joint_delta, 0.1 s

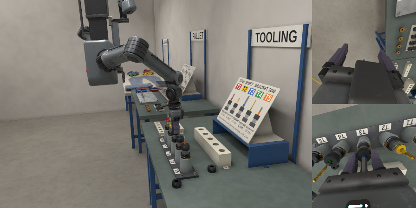R joints -55 113 25 116 -56 -1 132, 370 -418 966, 0 0 -100, 2 100 0, 40. L joints 45 143 -74 131 -56 16 154, 100 581 1108, 0 0 -100, 91 -41 0, 94. Torso joints 507. Base. Camera 69 -1670 1446, 15 96 -25, 98 -17 -5

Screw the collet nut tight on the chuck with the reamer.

R488488521499486494749511 L500500499501500500500500 B500500500
